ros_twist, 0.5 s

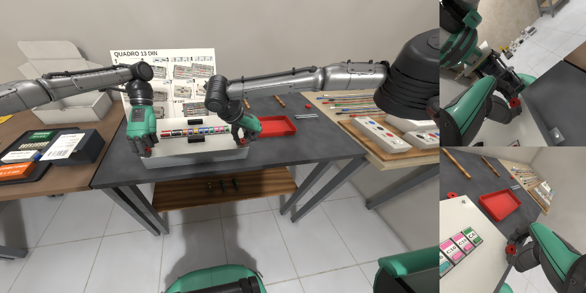R 498 -155 77, 1 0 -100, 26 -97 0, 17, tips 12 31 123, 24 62 125, 5 64 125, -10 43 56, -22 42 51. L 498 163 76, -1 0 -100, 100 -8 -1, 17, tips 19 -31 124, 23 -64 125, 5 -62 125, -10 -43 56, -22 -42 51. Base. Head -9 38. Camera 144 -14 426, 69 -12 -72, -15 -99 2

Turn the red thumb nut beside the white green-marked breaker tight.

right_twist: {linear: {x: 0.000, y: 0.000, z: 0.000}, angular: {x: 0.00, y: -0.01, z: -0.36}}
right_gripper: {position: 0.002}
right_thumb: {thumb_x: 0.005, thumb_y: 0.001, thumb_z: -0.001}
right_index: {index_x: -0.001, index_y: -0.002, index_z: -0.002}
right_middle: {middle_x: 0.000, middle_y: 0.000, middle_z: 0.000}
right_ring: {ring_x: 0.000, ring_y: 0.000, ring_z: 0.000}
right_little: {little_x: 0.000, little_y: 0.000, little_z: 0.000}
left_twist: {linear: {x: 0.000, y: 0.000, z: 0.000}, angular: {x: -0.01, y: 0.00, z: -0.35}}
left_gripper: {position: 0.002}
left_thumb: {thumb_x: -0.006, thumb_y: 0.000, thumb_z: 0.000}
left_index: {index_x: 0.000, index_y: 0.000, index_z: 0.000}
left_middle: {middle_x: 0.000, middle_y: 0.000, middle_z: 0.000}
left_ring: {ring_x: 0.000, ring_y: 0.000, ring_z: 0.000}
left_little: {little_x: 0.000, little_y: 0.000, little_z: 0.000}
cmd_vel: {linear: {x: 0.000, y: 0.000}, angular: {z: 0.000}}
head: {pan: 0.00, tilt: 0.00}
